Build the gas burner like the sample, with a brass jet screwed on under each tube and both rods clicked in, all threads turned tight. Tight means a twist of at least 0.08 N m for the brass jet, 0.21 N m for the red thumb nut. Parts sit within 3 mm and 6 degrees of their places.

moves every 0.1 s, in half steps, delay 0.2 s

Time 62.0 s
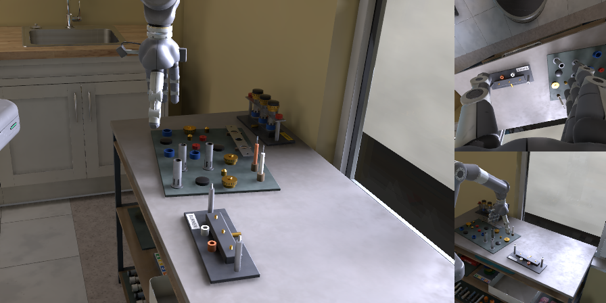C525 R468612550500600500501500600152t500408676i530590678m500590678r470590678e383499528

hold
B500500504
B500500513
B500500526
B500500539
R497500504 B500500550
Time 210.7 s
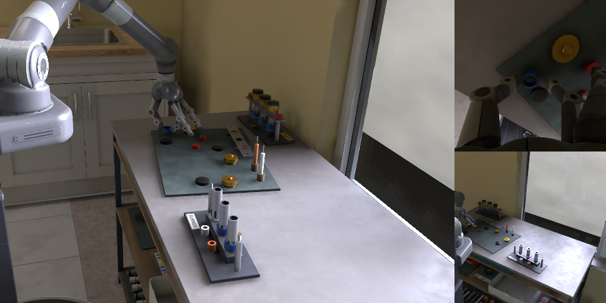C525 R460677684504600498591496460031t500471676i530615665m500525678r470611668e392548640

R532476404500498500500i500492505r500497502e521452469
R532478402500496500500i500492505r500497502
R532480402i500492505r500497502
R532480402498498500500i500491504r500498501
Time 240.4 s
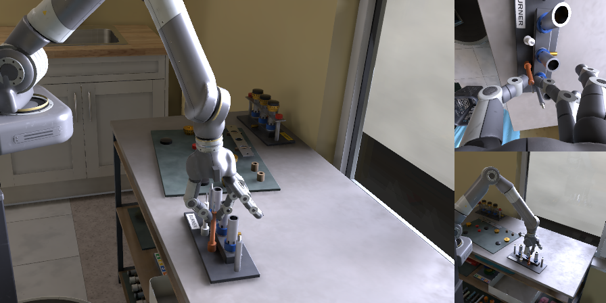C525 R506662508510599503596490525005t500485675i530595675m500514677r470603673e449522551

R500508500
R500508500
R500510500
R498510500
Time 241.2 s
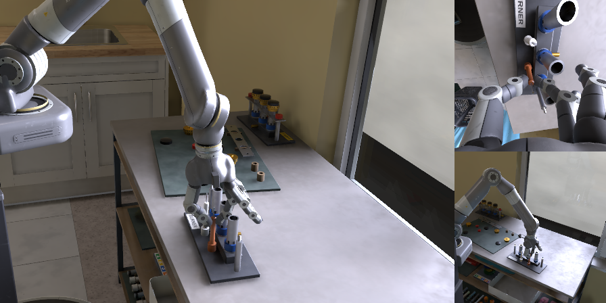C525 R506665508510599503596489525005t500486675i530595675m500514677r470603673e450523550

hold
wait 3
R500502502
R500506502
R500512500
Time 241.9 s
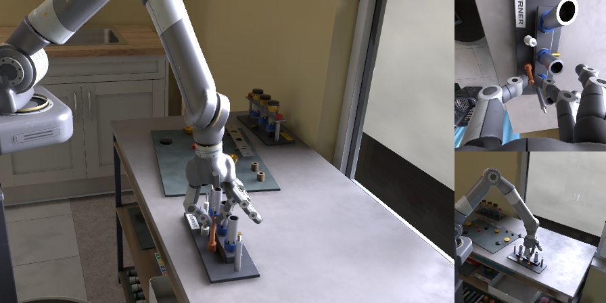C525 R506665508510599503596490525005t500486675i530595675m500514677r470603673e450523550

R500516500
R500520502
hold
hold
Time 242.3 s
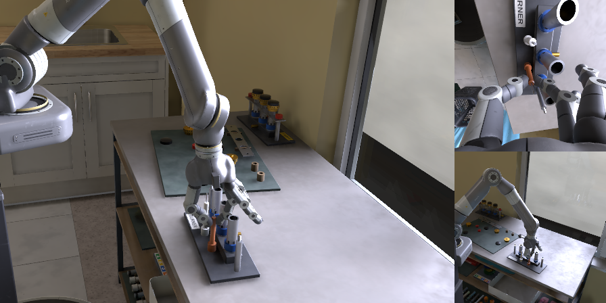C525 R506665508510599503596489525005t500486674i530595675m500514677r470603673e451523550

R500512500
R500506500
R500502502
R500498502
R500498500
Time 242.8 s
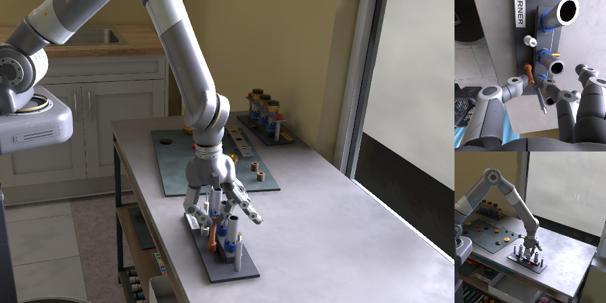C525 R506665508510599503596490525005t500486675i530595675m500514677r470603673e450523550

R500498498
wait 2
Rt500511495m500482492r500503498
R500496500t500501500m500499500r500501500
R500476500500500502500t500498500m500501500
R500452500t500498500m500502500
R500438500498500502500t500497499m500503499
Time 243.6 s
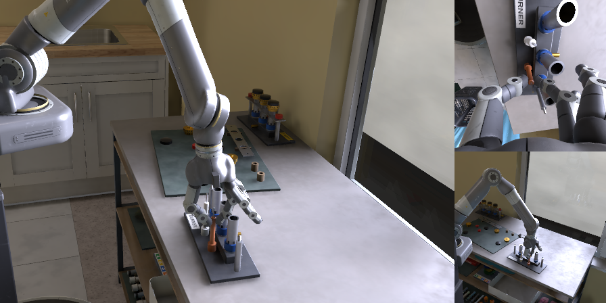C525 R506664508509600503596490525008t500484675i530595675m500515678r470603674e450522551

R500442502497500504500t500495500i500508496m500505500r500506496
R502464500t500494500i500515492m500505500r500513491
Rt500495501i500522487r500513491
Rr500512491
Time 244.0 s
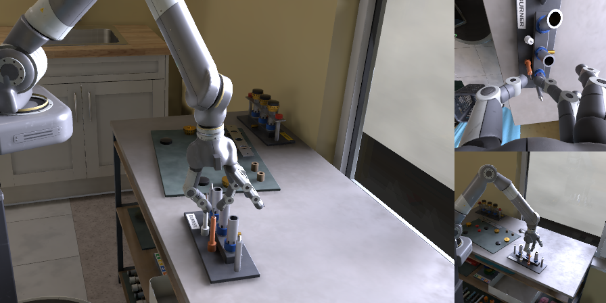C525 R506652508508600502596492526015t500481675i530599674m500519678r470606672e444517554

Ri500512492r500510492
Ri500509493r500508493
hold
Rt500496502i500502498m500504502r500500499
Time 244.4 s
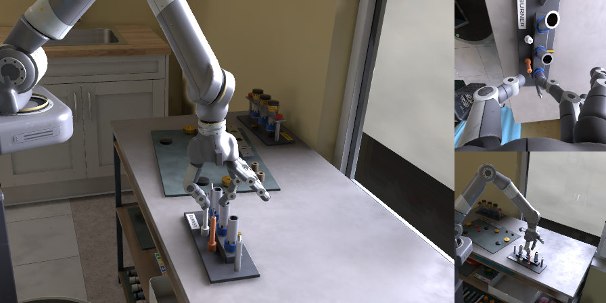C525 R506652508507600502596492525020t500477676i530619661m500521678r470621661e444517554

Rt500479506i500493506m500520505r500495504
Rt500460507i500480514m500538506r500483511
Rt500442501i500473517m500556501r500476514
Rt500449496i500476514m500549497r500479511
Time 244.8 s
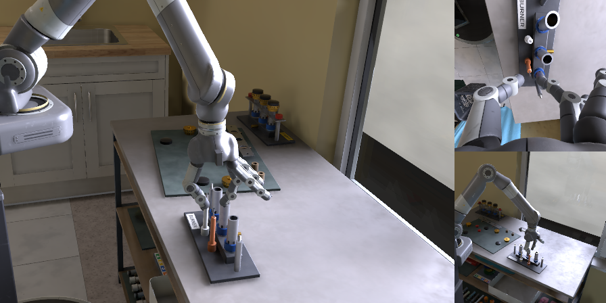C525 R506652508507600502596492526040t500468679i530620661m500531681r470616664e445517554

Ri500484508m500534494
Rt500482495m500516495
Rt500489496r500499499
hold
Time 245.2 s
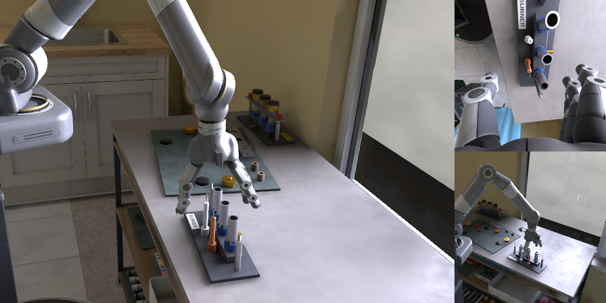C525 R506652508507600502596492526148t500414679i530593677m500586680r470591679e445517554

R500490510t500505499i500491500m500493500r500491500
R502476527t500511499i500488500m500488500r500488500
R505474554500500502500i500489500m500489500r500489500
R511488583t500509499i500490499m500490499r500489499
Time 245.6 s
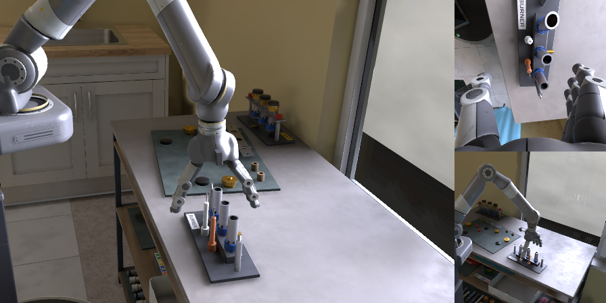C525 R506650509508600502596492526151t500412677i530586679m500586679r470585679e443516556

R514502602t500507500i500489500m500489500r500489500
R513510607500502502500t500507500i500489500m500489500r500489500
R513512607500502502500t500507500i500489500m500488500r500488500e496508560
R513512607500500502500t500507500i500489500m500489500r500488500
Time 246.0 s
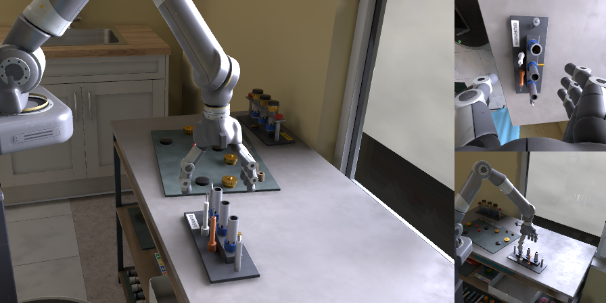C525 R509648528507600502597493525125t500423676i530571678m500571678r470571678e440515566

R512514609500500502500t500508500i500489500m500489500r500489500
R512512609500500502500t500508500i500489500m500488500r500488500
R515514608t500509500i500489500m500488500r500488500
R513514607500500502500t500510500i500488500m500488500r500488500
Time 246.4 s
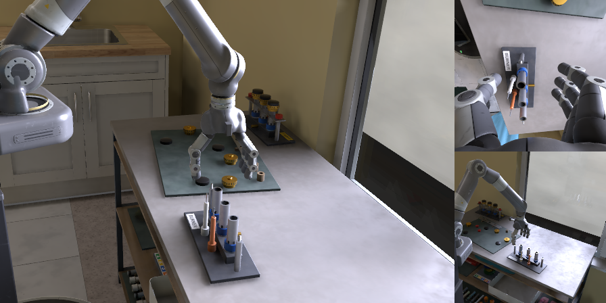C525 R511651552505600501597495524104t500431676i530559678m500558678r470557678e439517579

R513514607t500510500i500488500m500489500r500490500
R513514607t500511500i500495500m500495500r500495500
R515512608t500511500i500495500m500496500r500496500
R513512607t500510500r500498500
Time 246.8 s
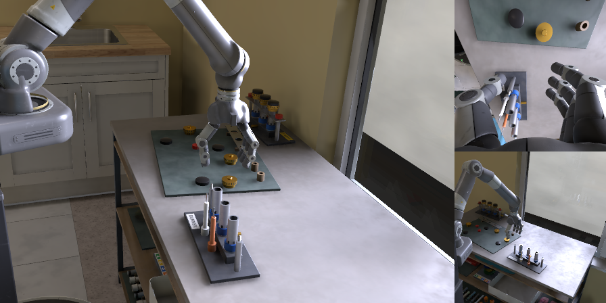C525 R514654576504600500597497524080t500441677i530545678m500544678r470544678e438522591

R513514607502502500500t500511500e495530554
R513514607t500504499i500496499m500496499r500496499
R513514607t500502500i500499500m500499500r500499500
R513512607t500504499i500498500m500498500r500498500
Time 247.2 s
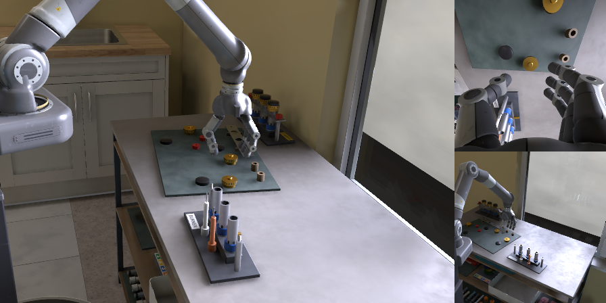C525 R517657599503600501597497523066t500452677i530542678m500542678r470542678e437528602

R513512607t500503499i500501500m500501500r500501500
R513514607t500503500m500501500r500501500
R513514607t500501500
R513514607
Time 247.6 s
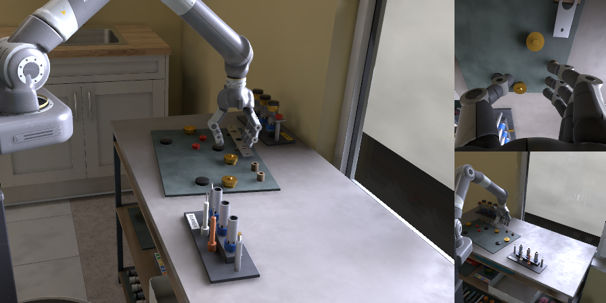C525 R520660623503600501597497523062t500455676i530541678m500541678r470540678e437537612

R513514607500502498500
R513514607
R515514608
R515514606
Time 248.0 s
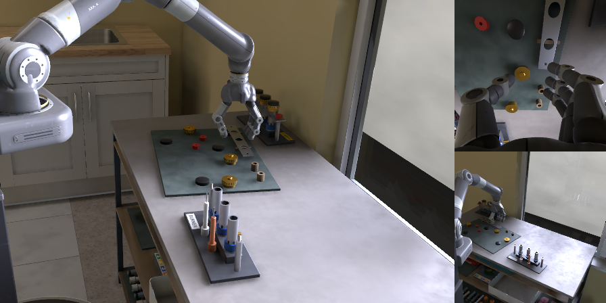C525 R523663647503600500597497522062t500456676i530541678m500541678r470541678e438550621

R514522602
R513536593
R509546568
R505550531
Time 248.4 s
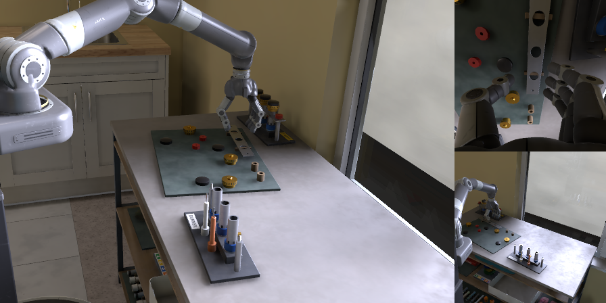C525 R526667670503600500597497522062t500456676i530541678m500541678r470541678e443569626

R503538507
hold
hold
hold
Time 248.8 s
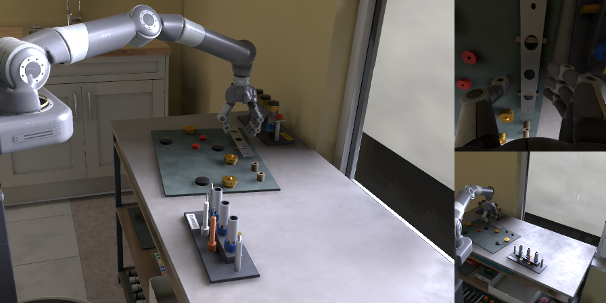C525 R526677677503600500597497522062t500456676i530541678m500541678r470541678e445578626

R500500498
R500508498t500505500i500495500m500495500r500495500
R500518500
R500524500t500505500i500495500m500495500r500495500
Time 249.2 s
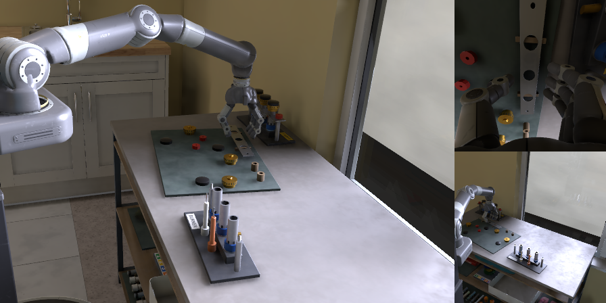C525 R527677677504600501597496522062t500456676i530541678m500541678r470541678e445578626

R500524498t500505500i500495500m500495500r500495500
R500518498t500505500i500495500m500495500r500495500
R500512500t500505500i500495500m500495500r500495500
R500508502t500505500i500495500m500495500r500495500
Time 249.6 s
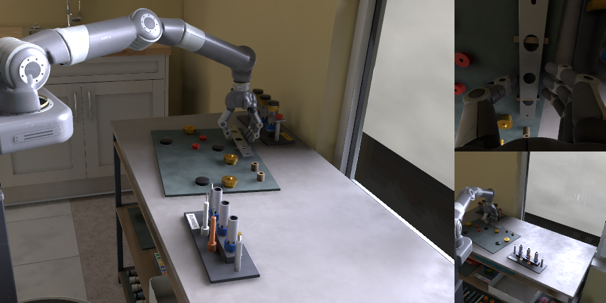C525 R527682677504600500597496522051t500461676i530535678m500535678r470535678e445581626

Rt500505500i500495500m500495500r500495500
Rt500505500i500495500m500495500r500495500
Rt500501500i500495500m500495500r500495500
Rt500504499i500499500m500498500r500499500
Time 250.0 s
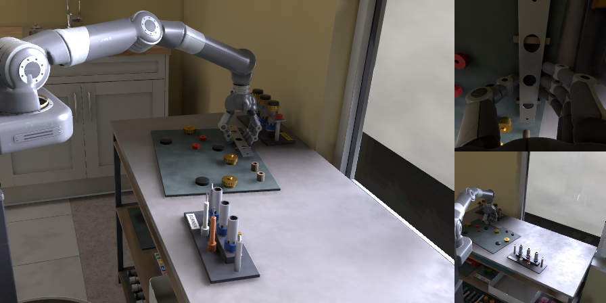C525 R527683677504600501597496522040t500466676i530530678m500530678r470530678e446582626

Rt500512496i500495498m500495498r500495498
Rt500521493i500492497m500492497r500492497
Rt500522493i500490497m500490497r500490497
Ri500490497m500490497r500490497
R500488498
R499466494e491474507
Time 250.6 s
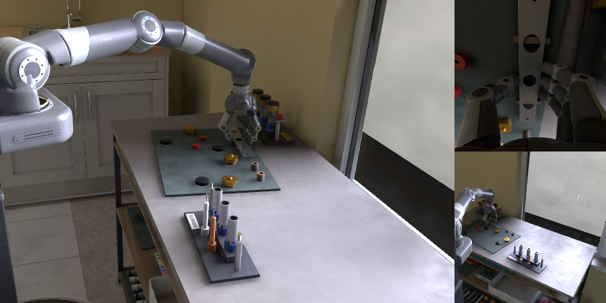C525 R527683677504600501597496522037t500468675i530528678m500528678r470528678e446582626

R498452473
R496454439
R492464412
R490472401
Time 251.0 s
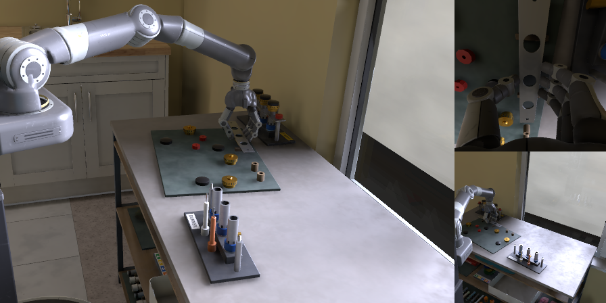C525 R526676673504600501597496522036t500468675i530528678m500528678r470528678e442570626

R491476397500498500500
R493478397
R491478397
R491478397498500502500
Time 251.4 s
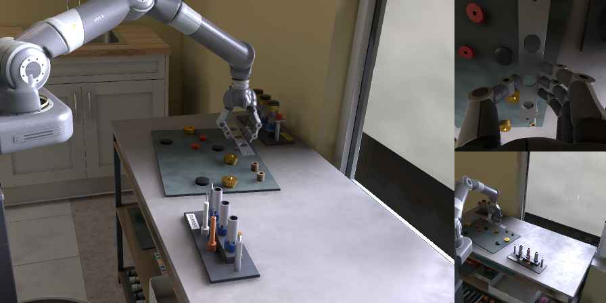C525 R525671651505600502597495523036t500468675i530528678m500528678r470528678e440552620

R491476397498498502500e497452467
R493476395
R493478397
R493478397
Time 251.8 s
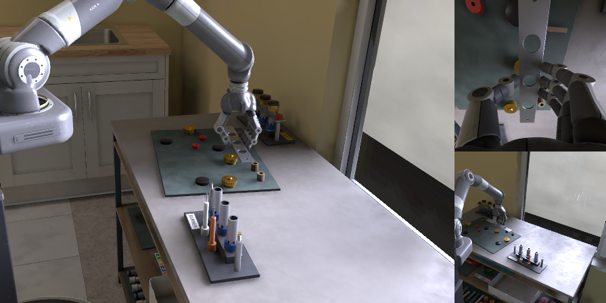C525 R522666628504600501597496524036t500468675i530528678m500528678r470528678e439540612

R491478397
R491476397498498502500
R491478397
R491478397
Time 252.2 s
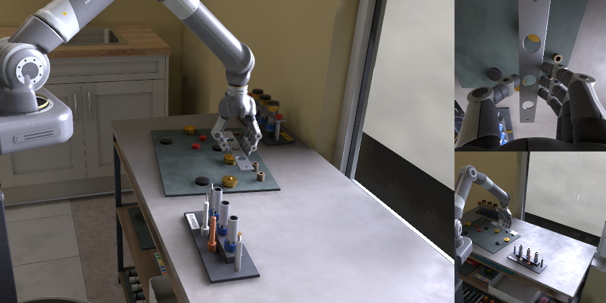C525 R521662605504600501597496524036t500468675i530528678m500528678r470528678e440531602

R490478399500500500500
R493478397500498500500
R491478397e503478456
R491478397
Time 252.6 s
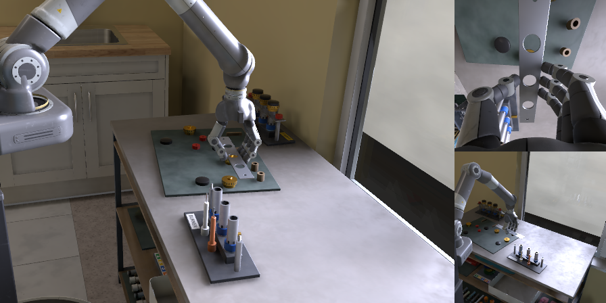C525 R519657583504600501597496526036t500468675i530528678m500528678r470528678e441524590

R492478399
R492478399
R491478397500498500500
R491478397
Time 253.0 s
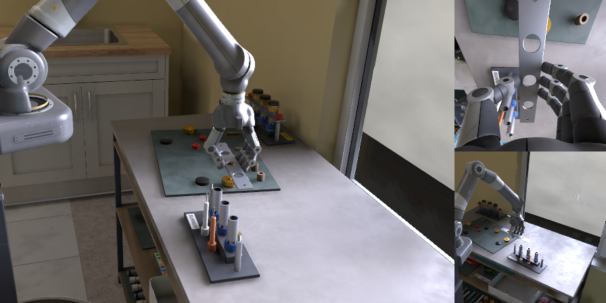C525 R517653560504600501596496526036t500468675i530528678m500528678r470528678e442520580

R491478397
R491478397498500502500
R492486401
R493504408500498500500
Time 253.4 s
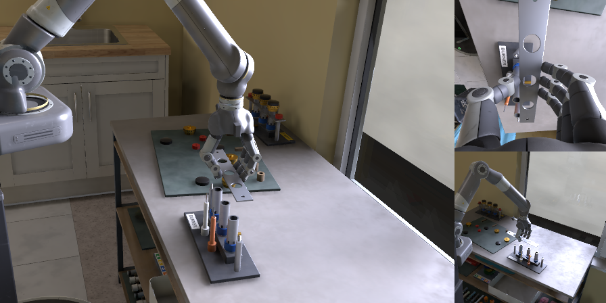C525 R515649537504600501596496527036t500468675i530528678m500528678r470528678e443517568

R494522428
R498536463e525520486
R499534494
R499516504
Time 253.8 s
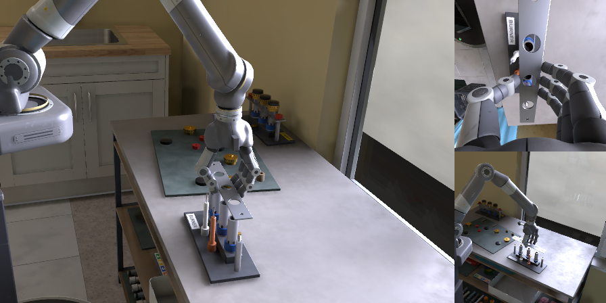C525 R513651519504600502596496528036t500468675i530528678m500528678r470528678e447520561

hold
hold
R500498500
hold
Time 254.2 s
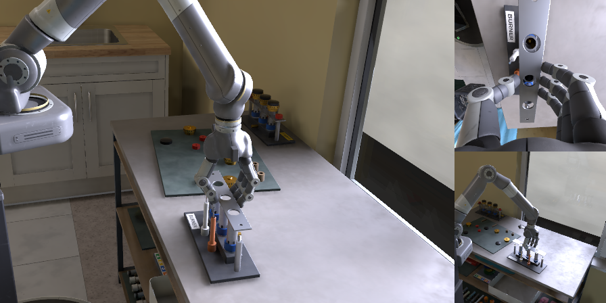C525 R513655519504600501596496528036t500468675i530528678m500528678r470528678e449521561

R498502502
R498504502
R500508502502500500500
R500508500
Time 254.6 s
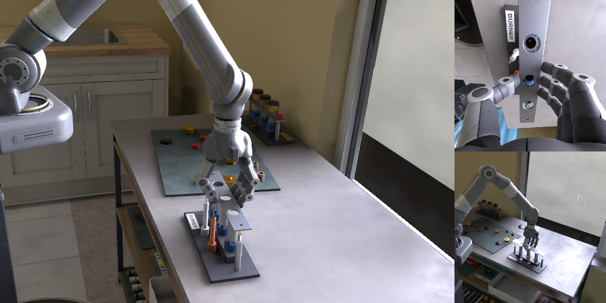C525 R513655520504600501596496528036t500468675i530528678m500528678r470528678e449522561

R500508500
R500508502
R500508502
R500508500
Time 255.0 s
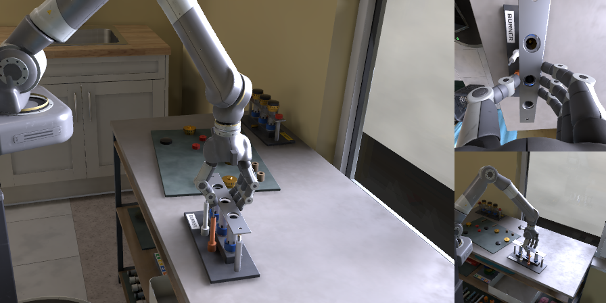C525 R513657520504600502596496528036t500468675i530528678m500528678r470528678e450523560

R500498500
hold
hold
R498498500
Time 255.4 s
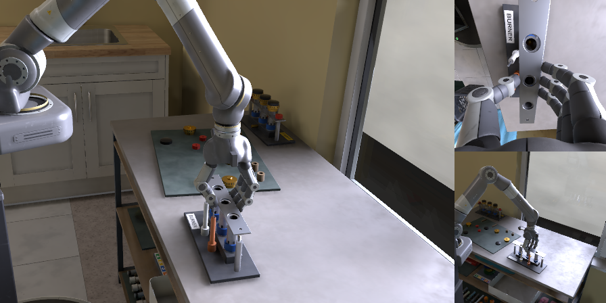C525 R513658520504600502596496528036t500468675i530528678m500528678r470528677e450523560

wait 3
R500496500
R500492500
R500490500
hold
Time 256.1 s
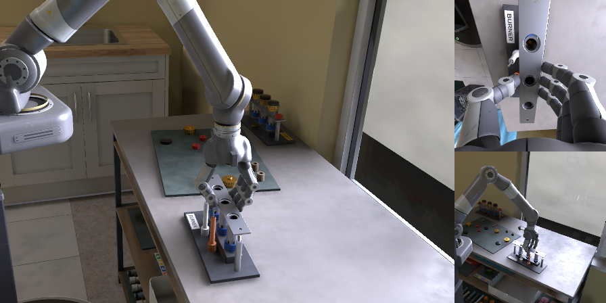C525 R513658520504600502596496528036t500468675i530528678m500528678r470528678e450522560

hold
hold
R500502502502500500500
R500506502
R500510500
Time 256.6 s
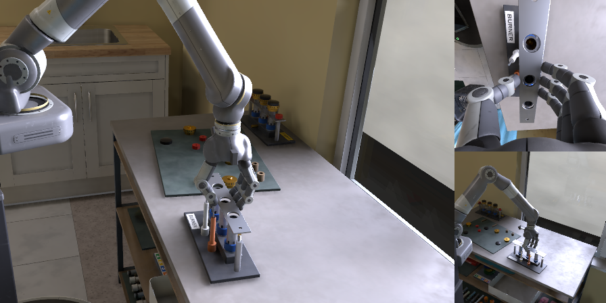C525 R513657520504600502596496528036t500468675i530528678m500528678r470528678e450522560

R498510498
R498498500
hold
hold
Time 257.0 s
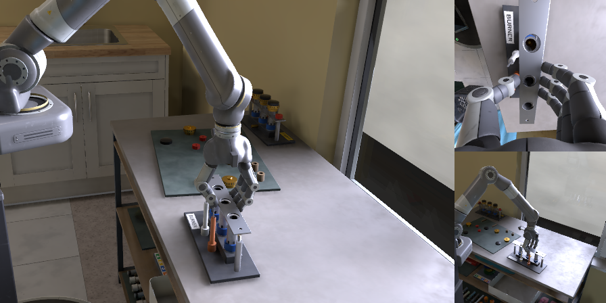C525 R513658520504600503596496528036t500468675i530528678m500528678r470528677e450523560

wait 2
R500498500
hold
R500496500
R500494500
R500492500
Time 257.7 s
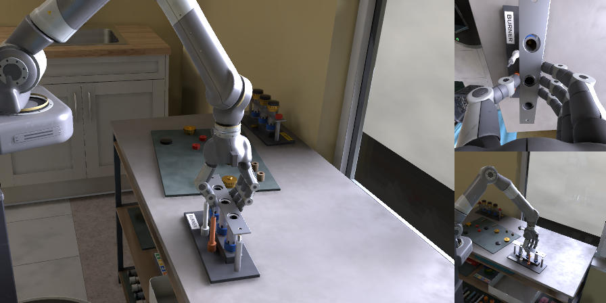C525 R513658520503600503596496528036t500468675i530528678m500528678r470528677e450523560

R500492500
R500494498
hold
R498502500
